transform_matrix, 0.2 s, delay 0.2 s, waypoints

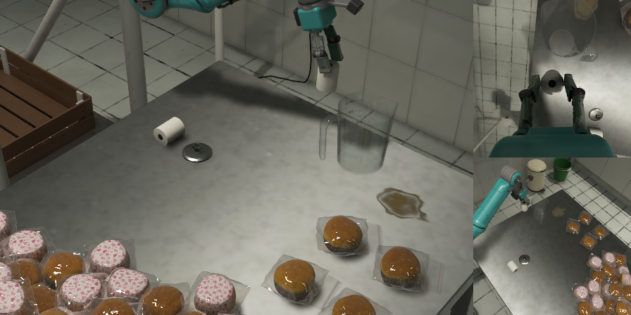R 1061 157 205, 34 7 -94, 19 -98 0, 44. Camera 1850 -1048 1093, -51 59 -63, 75 66 0
matrix: 0.922 0.185 0.340 1.061 0.172 -0.983 0.069 0.157 0.346 -0.005 -0.938 0.205; gripper: 0.044

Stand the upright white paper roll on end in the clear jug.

matrix: 0.910 0.212 0.357 1.145 0.196 -0.977 0.082 0.137 0.366 -0.005 -0.931 0.235; gripper: 0.032
